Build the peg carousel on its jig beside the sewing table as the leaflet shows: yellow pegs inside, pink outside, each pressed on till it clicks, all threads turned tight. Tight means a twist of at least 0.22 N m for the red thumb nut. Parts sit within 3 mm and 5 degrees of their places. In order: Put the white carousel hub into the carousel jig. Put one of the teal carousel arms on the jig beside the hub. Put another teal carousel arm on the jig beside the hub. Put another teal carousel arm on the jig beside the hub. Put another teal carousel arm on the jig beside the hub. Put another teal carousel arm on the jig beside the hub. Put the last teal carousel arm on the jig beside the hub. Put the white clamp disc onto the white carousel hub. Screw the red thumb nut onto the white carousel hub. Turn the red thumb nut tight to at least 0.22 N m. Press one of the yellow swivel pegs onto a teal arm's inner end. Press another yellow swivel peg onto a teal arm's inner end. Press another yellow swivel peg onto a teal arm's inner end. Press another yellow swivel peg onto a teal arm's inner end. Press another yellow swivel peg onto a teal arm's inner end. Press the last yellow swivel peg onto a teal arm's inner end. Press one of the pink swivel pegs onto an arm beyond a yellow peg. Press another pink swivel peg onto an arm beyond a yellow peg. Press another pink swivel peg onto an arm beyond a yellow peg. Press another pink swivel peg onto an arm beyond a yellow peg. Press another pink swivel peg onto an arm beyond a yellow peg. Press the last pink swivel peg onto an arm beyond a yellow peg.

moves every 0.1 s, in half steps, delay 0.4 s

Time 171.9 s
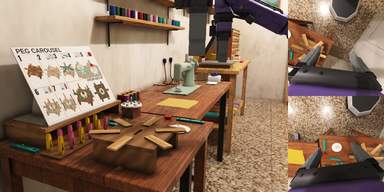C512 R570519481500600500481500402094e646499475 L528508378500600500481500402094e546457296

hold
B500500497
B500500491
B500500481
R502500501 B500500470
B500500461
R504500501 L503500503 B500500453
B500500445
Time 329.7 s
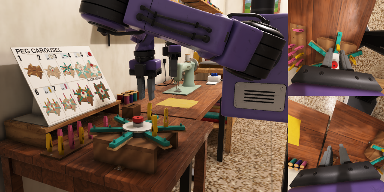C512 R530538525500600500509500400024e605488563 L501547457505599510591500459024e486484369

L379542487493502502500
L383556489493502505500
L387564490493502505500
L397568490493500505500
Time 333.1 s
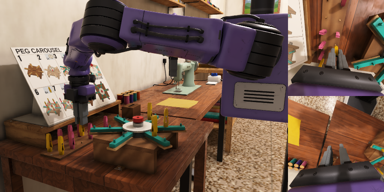C512 R530538525500600500509500400024e605488563 L447567452499600500590501457011e483494379

L584422427
L585434426e539480409
L585462426
L583492429
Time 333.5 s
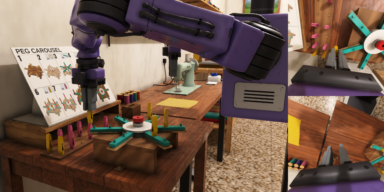C512 R530538525500600500509500400024e605488563 L458552442499600501590502457011e486485365

L575518435
L564532444498498499500
L552540455
L541540464
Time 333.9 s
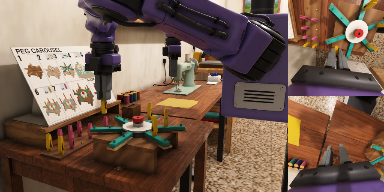C512 R530538525500600500509500400024e605488563 L472543430499600501590502457011e493481350

L531536474
L520532483
L511520491
L505512497
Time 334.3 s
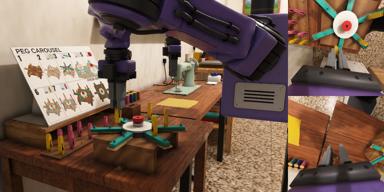C512 R530538525500600500509500400024e605488563 L482547421499600500590501457011e498484339

hold
hold
hold
L500504500
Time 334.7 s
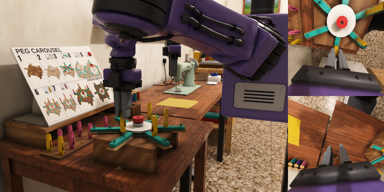C512 R530538525500600500509500400024e605488563 L486553417499600500591501458011e499487335

L498508499500502497500
L498512499
L500512500
L500516500500500500500
L500518500
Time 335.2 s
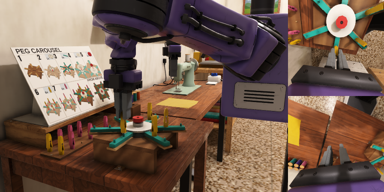C512 R530538525500600500509500400024e605488563 L486553418499600500591501458011e499488335

L500520500
L500520500
L500518500
L500512500
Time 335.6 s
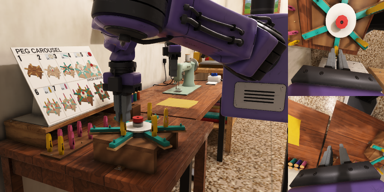C512 R530538525500600500509500400024e605488563 L486555417500600500590500457011e499488335

L500500500
L500490500
hold
L500490500
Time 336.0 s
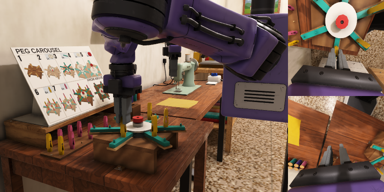C512 R530538525500600500509500400024e605488563 L486556417500600500590500457011e498488336

hold
hold
hold
hold
L500504500
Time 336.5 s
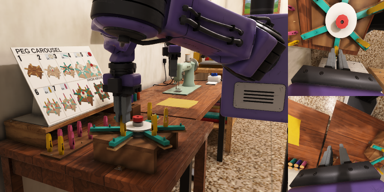C512 R530538525500600500509500400024e605488563 L486555417500600500590500457011e499488335

L502508501
hold
L502504501500500500513
hold
hold
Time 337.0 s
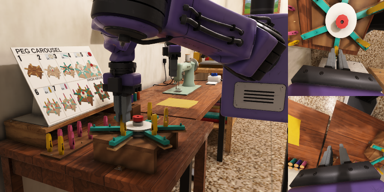C512 R530538525500600500509500400024e605488563 L486555417500600500590500457011e499488335

hold
L500496500
L500476500
L497454500
